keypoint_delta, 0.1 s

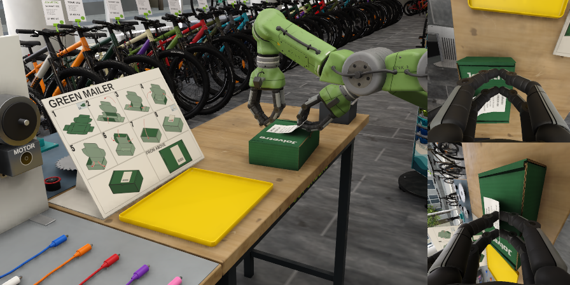R 251 399 1275, -68 64 35, 57 77 -29, 0, tips 19 -4 146, 18 6 146, -18 6 145, -18 -4 146. L 134 369 1212, -2 100 1, -89 -3 45, 0, tips 18 6 146, 18 -7 146, -18 -5 146, -18 8 146. Base. Camera 1341, -1 34 94, 100 4 0

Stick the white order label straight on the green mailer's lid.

R500500501500501499500501499t500523485i500470481m500471482r500533478 L520508546501500501501500501t500497499i500503498m500504499r500496498 B500500500
